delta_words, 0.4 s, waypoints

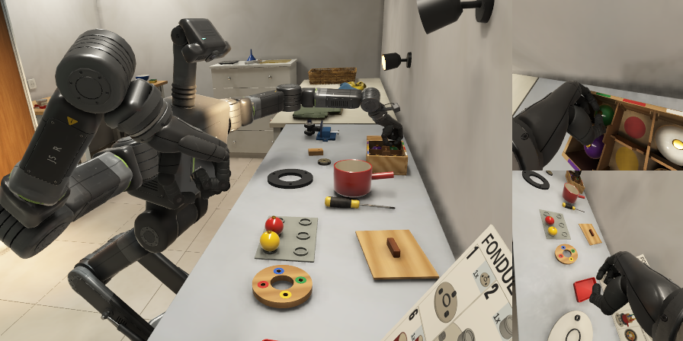R -92 234 496, 0 100 0, 85 0 53, 1, tips 18 34 107, 19 59 108, 7 43 74, -10 40 66, -22 39 60. L 509 482 1455, 3 100 -9, -86 -2 -52, 2, tips 17 -33 107, 19 -56 108, 7 -44 65, -11 -42 58, -22 -41 53. Base. Camera 1316, -2 35 93, 100 5 0

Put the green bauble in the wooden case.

R right 0 open 1t500500500i500499500m499500499r500500500l500500500 L left 1 up 8 near 1 open 1t500498500i499495500m500501505r500500503l500500502
